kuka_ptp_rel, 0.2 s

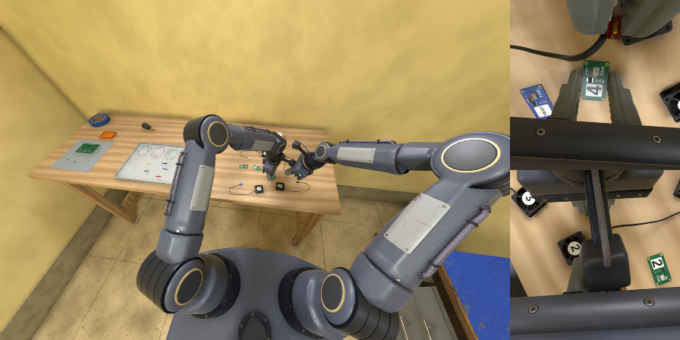R joints 13 39 23 104 -15 26 -55, 508 -81 96, 21 47 -86, 93 -38 2, 4. L joints -15 65 11 73 -36 55 -69, 540 -8 12, 0 0 -100, -91 41 0, 26. Torso joints 503. Camera 46 9 709, 59 8 -80, 13 -99 0

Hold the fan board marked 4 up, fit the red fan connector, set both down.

R: GRIP(0.1)
L: PTP_REL {A1 -0.09, A2 0.03, A3 0.00, A4 -0.01, A5 0.01, A6 0.01, A7 0.09}
L: GRIP(0.0)
